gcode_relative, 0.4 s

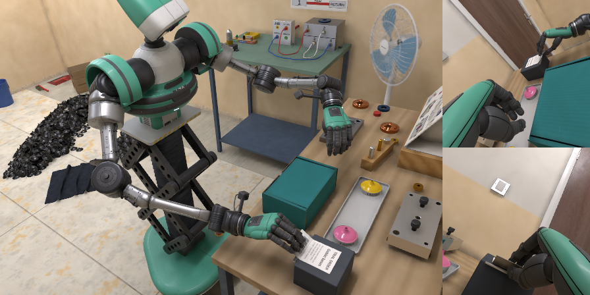R 699 -205 943, 83 24 -50, 52 1 86, 0, tips 15 37 125, 21 52 126, 4 51 126, -12 51 122, -28 53 110. L 634 119 1007, 18 -25 -95, -56 77 -31, 5, tips 15 -37 124, 21 -57 126, 4 -56 125, -13 -57 122, -28 -59 109. Base. Camera 966 -758 1651, -56 62 -56, 78 62 -9

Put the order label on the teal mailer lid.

T1 G91 G1 X4.5 Y-0.1 Z40.3
T1 M100 (thumb) 1.0 6.2 -2.6
T1 M100 (index) -0.1 -5.5 -1.5
T1 M100 (middle) 0.8 -3.2 -1.3
T1 M100 (ring) 0.0 -3.2 0.1
T1 M100 (little) 0.0 -5.8 0.0
T2 G91 G1 X0.0 Y0.0 Z0.0 A0.0 B0.0 C0.0 S4.6
